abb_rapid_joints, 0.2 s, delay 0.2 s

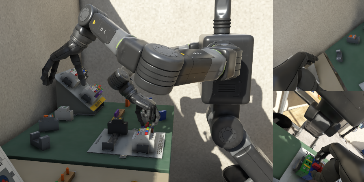R joints 83 5 -97 87 123 -87 -100, 281 53 68, -9 2 -100, -100 3 9, 29, tips 15 24 124, 23 69 125, 6 69 126, -10 42 59, -22 41 53. L joints 94 59 -69 103 70 -84 42, 524 296 284, 0 0 -100, -100 0 0, 96, tips 15 12 123, 21 -106 124, 4 -106 125, -13 -107 122, -28 -104 102. Torso joints 296. Base. Camera 160 1099 458, 16 -96 -23, -99 -16 1
T_ROB_R: MoveAbsJ [82.6,5.4,-96.7,86.9,123.0,-87.2,-100.2], vmax, fine, tool0;
T_ROB_R: g_MoveTo 29.4;
T_ROB_R: Set_thumb [15.0,24.3,123.6];
T_ROB_R: Set_index [23.4,68.8,125.5];
T_ROB_R: Set_middle [6.4,68.5,125.5];
T_ROB_R: Set_ring [-10.3,41.7,59.2];
T_ROB_R: Set_little [-22.3,40.5,53.4];
T_ROB_L: MoveAbsJ [93.6,58.8,-68.9,102.7,70.5,-84.3,41.6], vmax, fine, tool0;
T_ROB_L: g_MoveTo 96.0;
T_ROB_L: Set_thumb [15.1,12.0,123.1];
T_ROB_L: Set_index [21.1,-105.7,124.2];
T_ROB_L: Set_middle [4.0,-106.2,125.3];
T_ROB_L: Set_ring [-12.5,-106.9,121.5];
T_ROB_L: Set_little [-28.1,-104.4,102.2];
Set_torso [296.1];
Set_base [0.0,0.0,0.0];

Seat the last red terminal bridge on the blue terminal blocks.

T_ROB_R: MoveAbsJ [82.6,5.4,-96.7,86.8,122.9,-87.2,-100.2], vmax, fine, tool0;
T_ROB_R: g_MoveTo 67.8;
T_ROB_R: Set_thumb [15.2,4.8,124.2];
T_ROB_R: Set_index [23.5,85.7,125.6];
T_ROB_R: Set_middle [6.4,85.2,125.5];
T_ROB_R: Set_ring [-10.3,41.2,64.5];
T_ROB_R: Set_little [-21.7,39.7,58.3];
